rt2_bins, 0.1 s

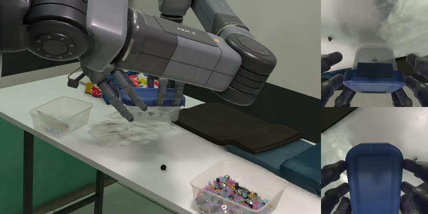R 594 -469 157, 0 0 -100, -99 -14 0, 91, tips 22 -55 176, 22 55 176, -22 55 176, -22 -55 176. L 581 -385 129, 9 -67 -73, 99 14 0, 108, tips 22 63 176, 22 -64 176, -22 -64 176, -22 64 176. Camera -743 -306 626, 93 -11 -36, -8 -99 10

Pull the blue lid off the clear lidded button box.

0 128 128 128 128 128 128 127 128 128 128 128 128 128 128 128 128 128 128 128 129 125 125 128 128 128 73 128 128 128 128 128 128 128 128 128 128 128 128
